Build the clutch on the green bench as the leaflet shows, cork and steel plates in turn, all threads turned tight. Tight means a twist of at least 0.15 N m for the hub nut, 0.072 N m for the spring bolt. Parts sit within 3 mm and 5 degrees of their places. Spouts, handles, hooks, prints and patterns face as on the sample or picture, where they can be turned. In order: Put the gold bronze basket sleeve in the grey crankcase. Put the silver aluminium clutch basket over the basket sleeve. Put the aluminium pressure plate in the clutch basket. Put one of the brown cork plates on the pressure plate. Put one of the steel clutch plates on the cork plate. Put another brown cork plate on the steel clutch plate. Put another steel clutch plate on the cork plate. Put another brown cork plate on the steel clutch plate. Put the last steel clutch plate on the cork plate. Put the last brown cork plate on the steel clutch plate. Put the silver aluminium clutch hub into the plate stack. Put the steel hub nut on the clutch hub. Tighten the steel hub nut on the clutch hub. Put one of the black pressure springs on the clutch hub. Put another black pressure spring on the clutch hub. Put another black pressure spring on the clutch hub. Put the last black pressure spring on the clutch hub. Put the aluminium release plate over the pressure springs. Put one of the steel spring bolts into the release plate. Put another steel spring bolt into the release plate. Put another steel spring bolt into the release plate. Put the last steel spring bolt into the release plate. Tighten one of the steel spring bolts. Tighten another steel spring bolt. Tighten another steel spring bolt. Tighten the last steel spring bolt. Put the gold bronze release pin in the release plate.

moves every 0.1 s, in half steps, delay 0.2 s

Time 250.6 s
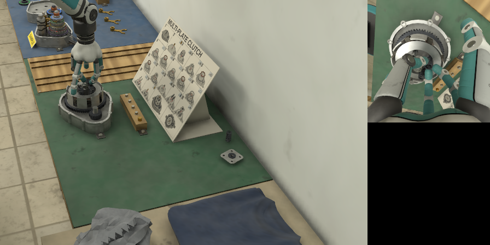C536 R426735632500600500600500492015t500485646i590471644m509513646r491513646l410471645e387611560

hold
Rt500503498m499498499r501497498
Rt500501500m500499500r500499500
Rt500499500m500501500r500501500
Rt500499500m501501500r500501500
Rt500499500m501501500r499501500
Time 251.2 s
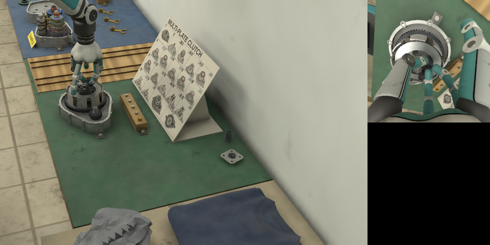C536 R426735632500600500600500491017t500484647i590471644m510513646r490514647l410471645e387611560

Rt500499500m501501500
Rt500498500m501502500r498502500
Rm501501500
Rt500498500i507497496r499501500l492497496
Ri515495491m501501500l487496492
Rt500499500i516495490l487496492
Ri515495490l487496491
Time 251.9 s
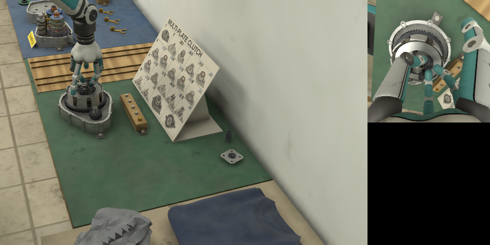C536 R426736632500600500600500492022t500481647i593470643m511515646r488516647l407470643e387611560

Ri509497493l490497493
Ri506498495l492497493
Ri503499497l494498495
R500492497i502499498
R499484496
